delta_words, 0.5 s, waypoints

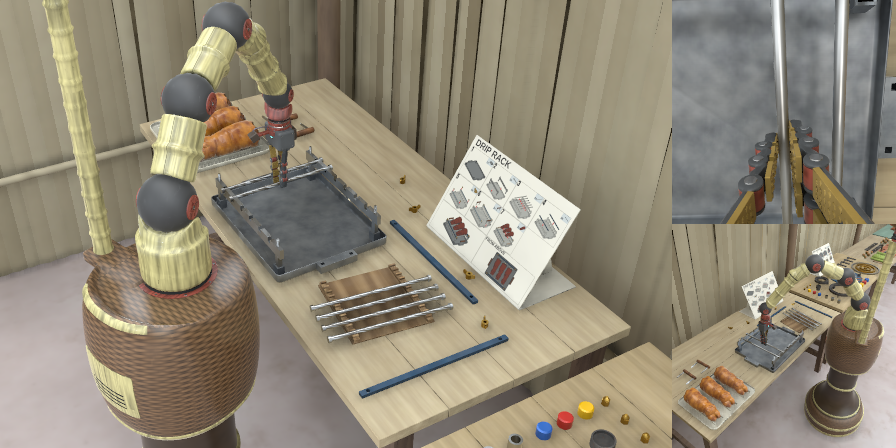R -160 1356 2109, 0 100 -1, -51 1 86, 11. Base. Camera 1462, 0 58 81, 100 0 0

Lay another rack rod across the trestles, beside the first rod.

R down 4 tipaway 0 open 16 B500500500
